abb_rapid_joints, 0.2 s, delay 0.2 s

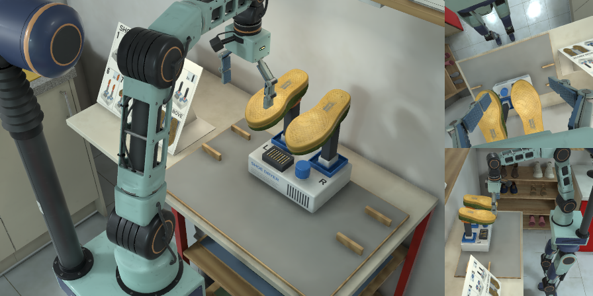R joints -15 11 -1 88 0 81 16, 465 116 371, -1 0 -100, 3 100 0, 136. Torso joints 452. Base. Camera -342 -641 1187, 51 54 -67, 71 -71 -3
MoveAbsJ [-15.3,11.1,-0.8,88.2,0.5,81.3,16.5], vmax, fine, tool0;
g_MoveTo 136.0;
Set_torso [452.0];
Set_base [0.0,0.0,0.0];

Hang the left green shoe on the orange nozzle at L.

MoveAbsJ [-14.7,12.4,-0.6,83.9,3.0,92.8,16.0], vmax, fine, tool0;
Set_base [0.1,0.0,0.0];
